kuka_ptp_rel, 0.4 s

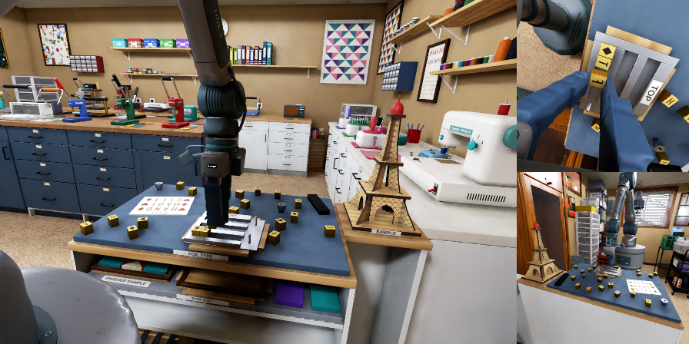R joints -2 32 121 -2 32 80, 464 7 72, -9 -3 -100, 97 23 -10, 21. Torso joints 206. Base. Camera 11 -259 340, 89 35 -30, 38 -92 3

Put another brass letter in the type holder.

PTP_REL {A1 0.03, A2 0.84, A3 -0.03, A4 -0.06, A5 -0.79, A6 0.04}
GRIP(19.6)
